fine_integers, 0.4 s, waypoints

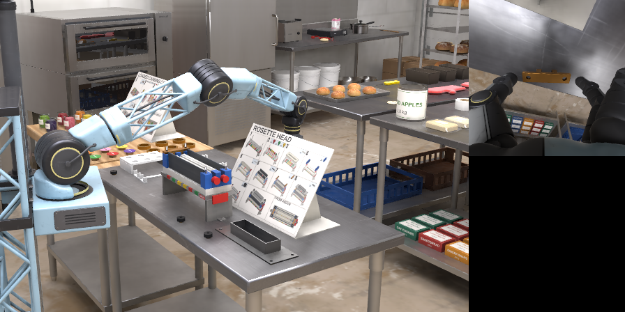R 889 340 42, -1 2 -100, -54 84 3, 116, tips 0 -71 176, 30 124 157, 0 68 178, -30 124 157. Base. Camera 20 -1886 841, 27 92 -29, 96 -28 0
88888,33970,4169,8853,-30057,-390,11593,0,-7091,17602,3034,12443,15728,0,6833,17816,-3034,12420,15695,0,0,0

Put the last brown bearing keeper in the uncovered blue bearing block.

88870,33981,2932,8758,-30087,-374,11621,0,-7051,17610,3034,12421,15796,0,6888,17806,-3034,12448,15670,1,2,3
